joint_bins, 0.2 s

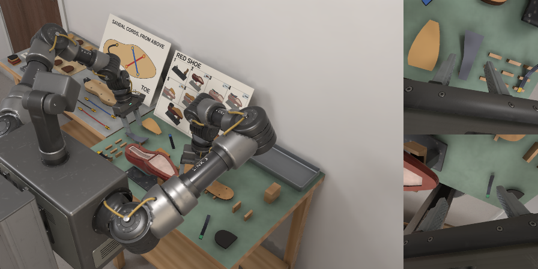R joints 113 17 -112 109 -68 27 -36, 449 -128 954, -19 0 -98, 58 -81 -12, 89. L joints -66 146 33 92 -30 27 64, 572 306 873, 2 -29 -96, -100 -5 0, 52. Torso joints 689. Camera -370 -816 2063, 59 48 -65, 64 -77 1

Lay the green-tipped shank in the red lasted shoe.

118 130 115 124 127 120 141 205 128 128 128 128 128 128 128 121 129
